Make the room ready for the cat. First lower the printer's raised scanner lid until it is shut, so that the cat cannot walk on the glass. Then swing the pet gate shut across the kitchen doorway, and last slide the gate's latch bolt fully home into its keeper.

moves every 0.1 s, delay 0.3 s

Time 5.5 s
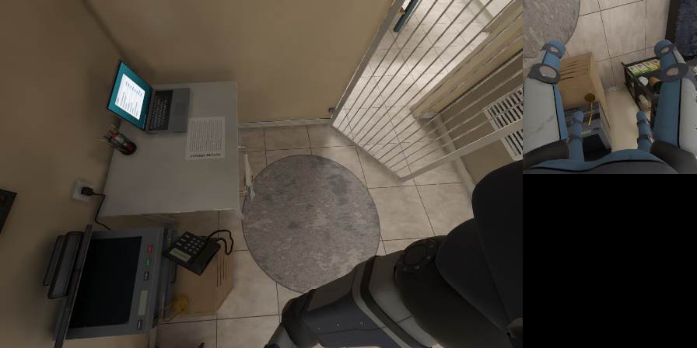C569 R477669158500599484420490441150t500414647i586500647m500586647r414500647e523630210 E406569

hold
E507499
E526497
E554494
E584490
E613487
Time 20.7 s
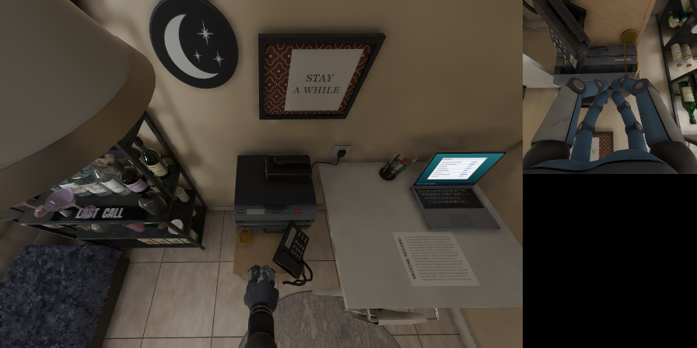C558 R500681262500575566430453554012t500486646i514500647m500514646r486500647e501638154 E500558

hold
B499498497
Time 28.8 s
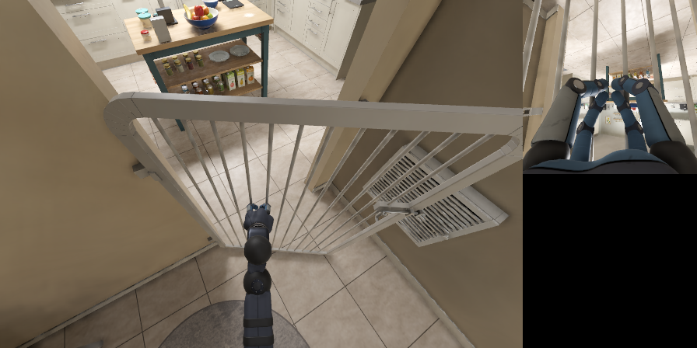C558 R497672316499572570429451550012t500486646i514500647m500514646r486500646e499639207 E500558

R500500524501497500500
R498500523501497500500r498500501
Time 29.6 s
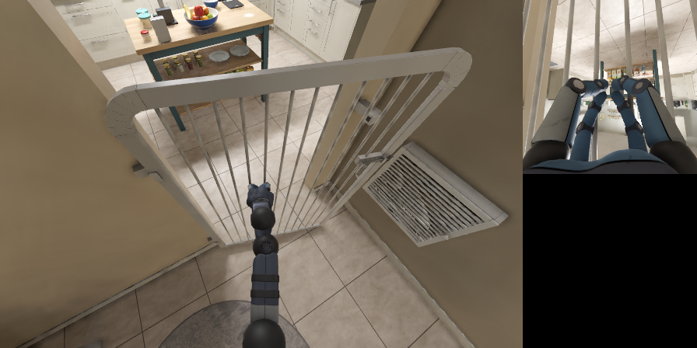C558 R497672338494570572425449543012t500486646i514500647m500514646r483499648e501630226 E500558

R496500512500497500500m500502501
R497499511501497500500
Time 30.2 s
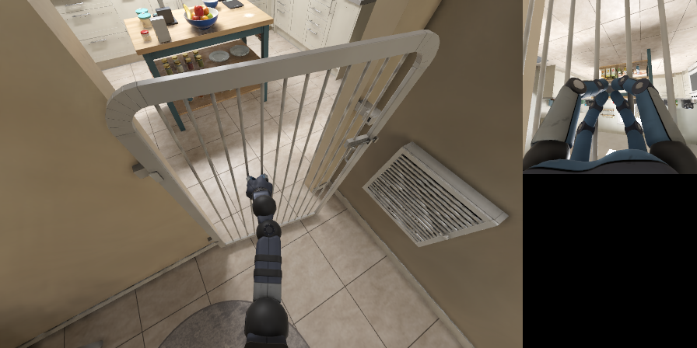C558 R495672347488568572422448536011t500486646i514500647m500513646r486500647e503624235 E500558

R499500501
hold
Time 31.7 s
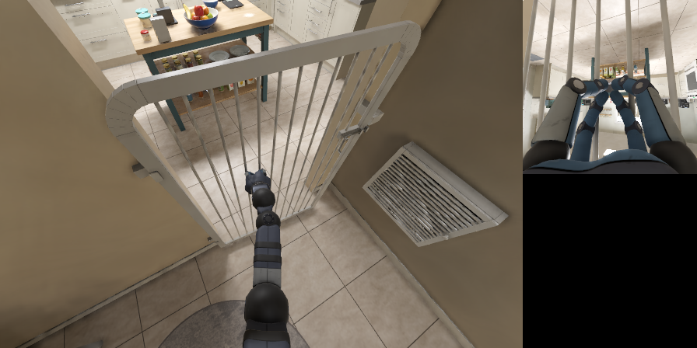C558 R493672352487568572422448535010t500486646i514500647m500512646r486500647e502618242 E500558

R497500504m501505501
R497499504
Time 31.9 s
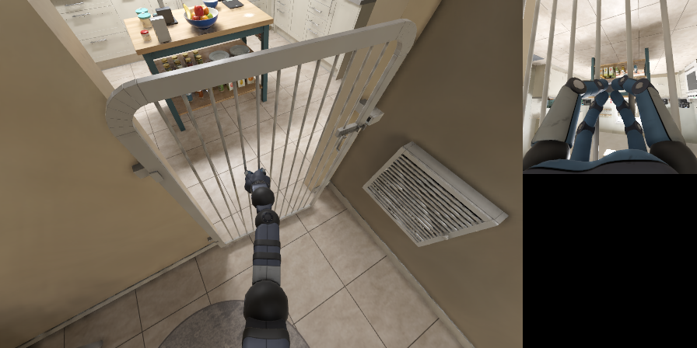C558 R492672353487568572422448535011t500486646i514500647m500513646r486500647e502617243 E500558

R497500504
R497500505
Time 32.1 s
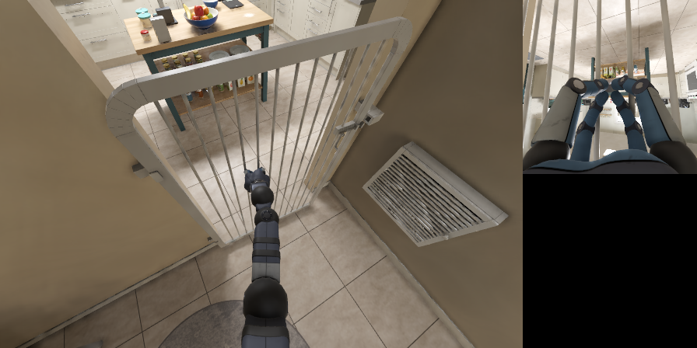C558 R492672354487568572422448535012t500486646i514500647m499514647r486500647e502616244 E500558

R499500500
Rm501505502
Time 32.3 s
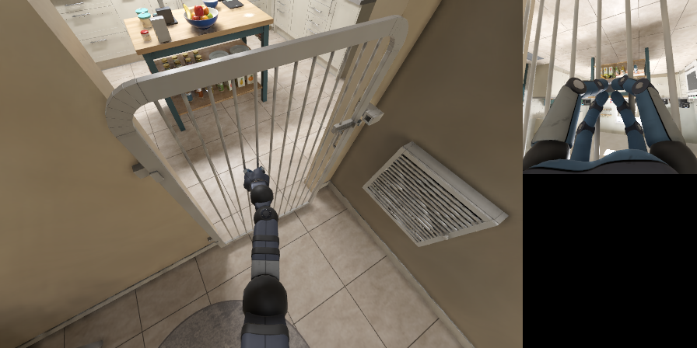C558 R491672355487568572422448535013t500486646i514500647m499515646r486500647e501615245 E500558

Rm501506503
hold
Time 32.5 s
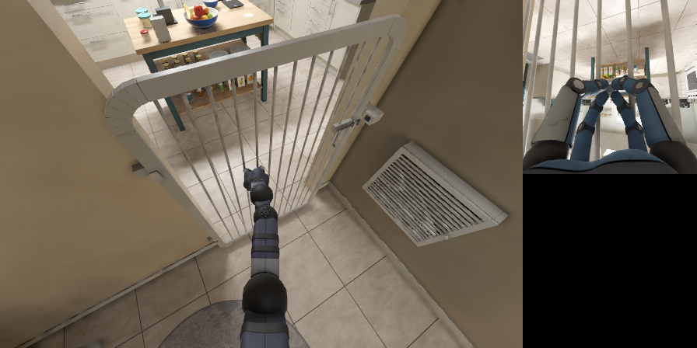C558 R491673356487568572422448535011t500486646i514500647m500513646r486500647e501613246 E500558

hold
hold
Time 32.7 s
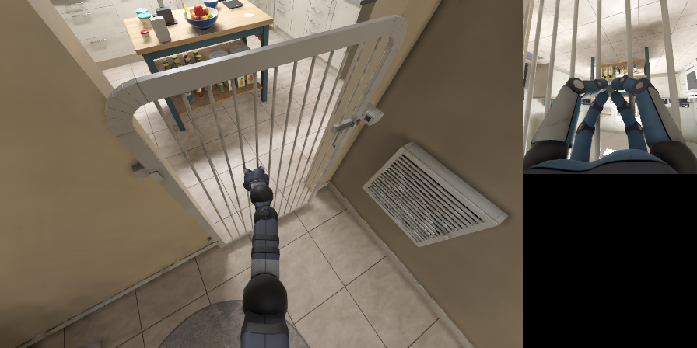C558 R491672355487568572422448534012t500486646i514500647m499514646r486500647e502614245 E500558

R502500491
R507498482m502503501
R509493475501502500500m501500500
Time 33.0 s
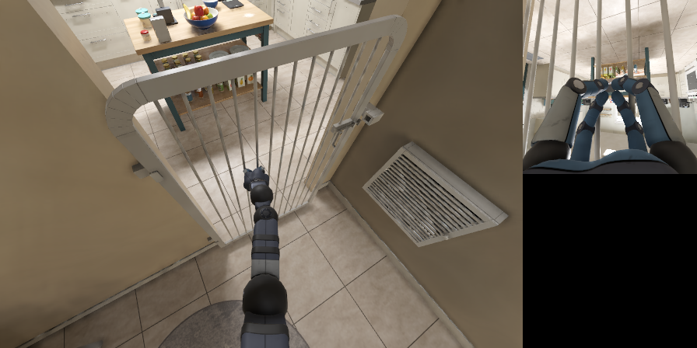C558 R491672355487568572422448535013t500486646i514500647m500515647r486500647e502614245 E500558

R508484476503503500500m499497499
R505474472505504501500
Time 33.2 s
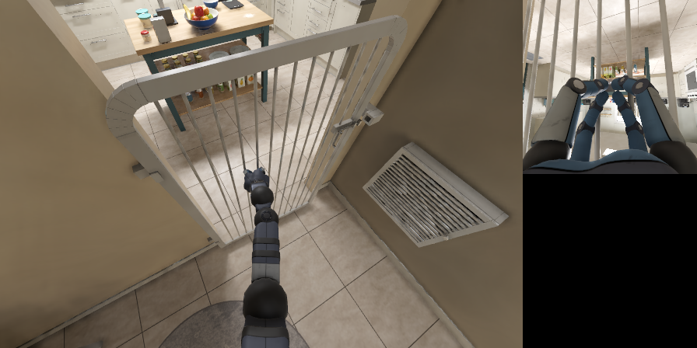C558 R492672353487568572422448534015t500486646i514500647m500517648r486500647e502616243 E500558

R505464469507505501500
R504460467508506501500
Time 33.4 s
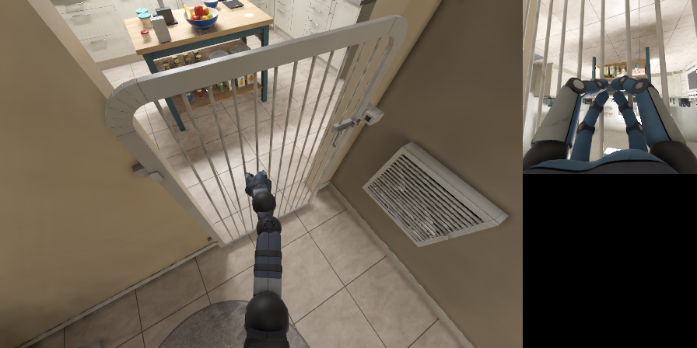C558 R494670348488567573422448535015t500486646i514500647m501517648r486500647e502622237 E500558

R503460468508507501500m500499499
R503461469508507501500
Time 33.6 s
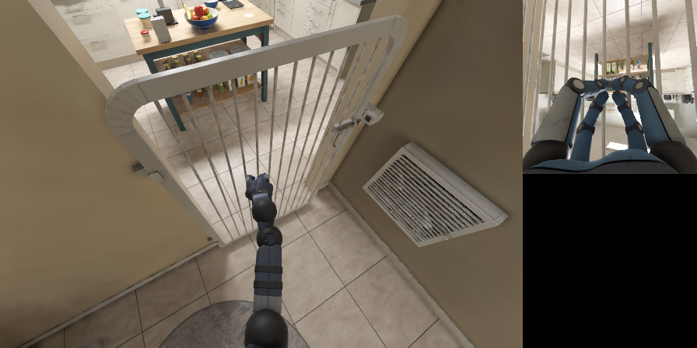C558 R495663341490564576424446535013t500486646i514500647m500516647r486500647e502628229 E500558

R503464471508506500500
R503471477506504500500
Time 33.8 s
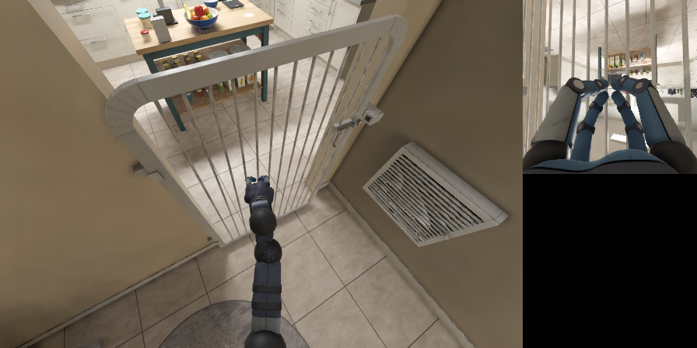C558 R496654334493559580426443535013t500486646i514500647m500515647r486500647e502633221 E500558

R502480484504503500500
R502489493
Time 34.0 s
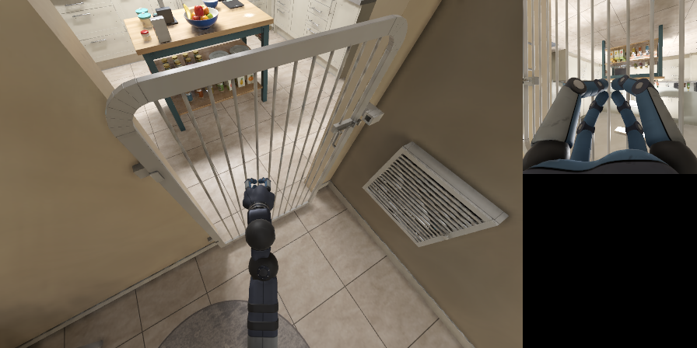C558 R497645328497554584428441536012t500486646i514500647m500514646r486500647e500636215 E500558

R500497498501501500500
hold
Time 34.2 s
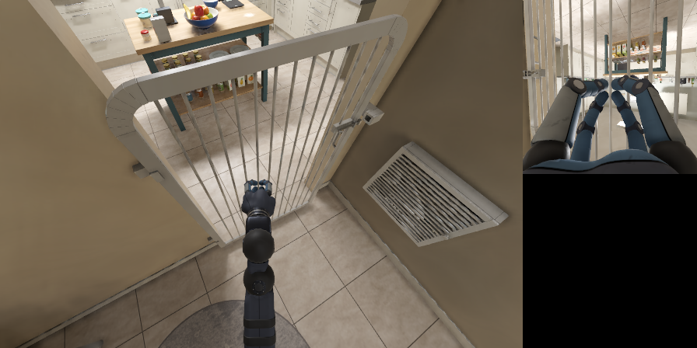C558 R497640323499551586429439535012t500486646i514500647m500514646r486500647e499638210 E500558

hold
hold
